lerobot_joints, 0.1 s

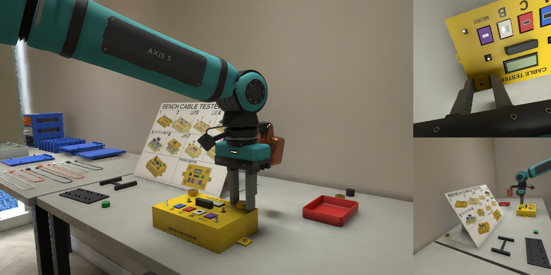R joints 6 -5 113 0 72 -12, 592 -54 66, 0 0 -100, -11 99 0, 31. Camera 160 -493 281, 61 78 -13, 79 -62 -3
{"j1.pos": 5.7, "j2.pos": -4.8, "j3.pos": 112.6, "j4.pos": -0.2, "j5.pos": 72.1, "j6.pos": -11.9, "grip.pos": 28}

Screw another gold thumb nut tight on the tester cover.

{"j1.pos": 6.0, "j2.pos": -4.9, "j3.pos": 112.7, "j4.pos": 0.3, "j5.pos": 71.7, "j6.pos": -46.8, "grip.pos": 28}
